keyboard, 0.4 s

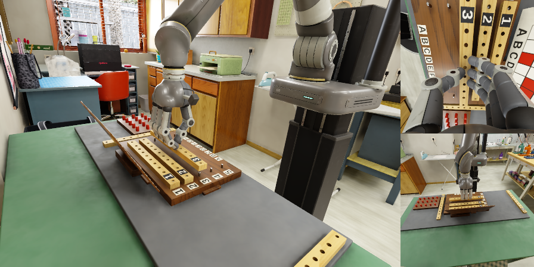R -67 264 607, 0 100 0, -80 0 -60, 4, tips 0 -17 176, 30 10 178, 0 10 178, -30 10 178. Camera 362, 2 37 93, 100 -6 0

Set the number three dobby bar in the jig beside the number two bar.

> a1 f13 q1 x4
